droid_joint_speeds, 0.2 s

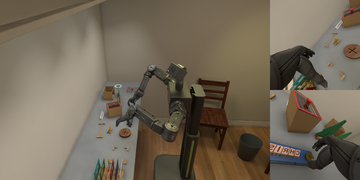R joints 110 51 -140 121 42 -62 113, 489 -257 925, -1 1 -100, 91 -41 -1, 40, tips 12 13 104, 20 66 106, 6 66 105, -8 34 55, -17 33 50. L joints -50 104 61 121 82 -63 36, 482 291 1128, 0 0 -100, -98 20 0, 81, tips 13 10 103, 18 -89 104, 3 -90 105, -11 -90 102, -24 -88 86. Torso joints 762. Base. Camera 279 1374 2079, 9 -86 -50, -100 -9 -2

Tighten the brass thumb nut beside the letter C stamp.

[-0.38, 0.81, 0.58, -0.12, 0.08, 1.08, -2.40, 0.50, 0.000, 0.000, 0.000, 0.000, 0.000, 0.000, 0.000, 0.000, 0.000, 0.000, 0.000, 0.000, 0.000, 0.000, 0.000, 0.01, 0.00, 0.01, -0.01, 0.02, -0.01, -0.01, 0.00, 0.000, 0.000, 0.000, 0.000, 0.000, 0.000, 0.000, 0.000, 0.000, 0.000, 0.000, 0.000, 0.000, 0.000, 0.000, -0.007, 0.000, 0.000, 0.00]
